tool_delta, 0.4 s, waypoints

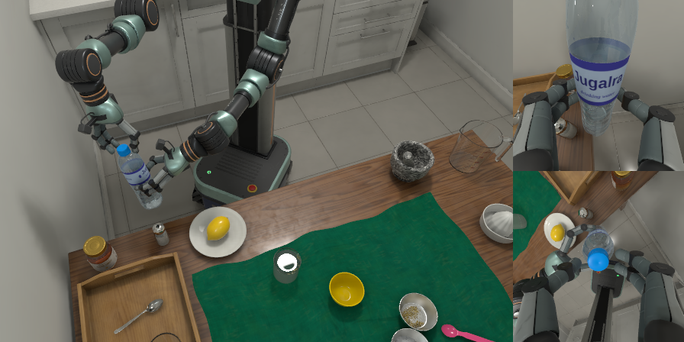R -338 759 655, 17 98 -14, -94 20 28, 48, tips 0 -34 145, 12 32 146, -12 31 146. L -313 879 636, -85 43 -30, -24 19 95, 48, tips 0 32 144, 12 -33 147, -12 -33 146. Camera 1800, 0 79 61, 100 -1 0

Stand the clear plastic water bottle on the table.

R500501489500500500503t500498500i500503500m500503500 L500500500501500499486t500469489i500527492m500528491
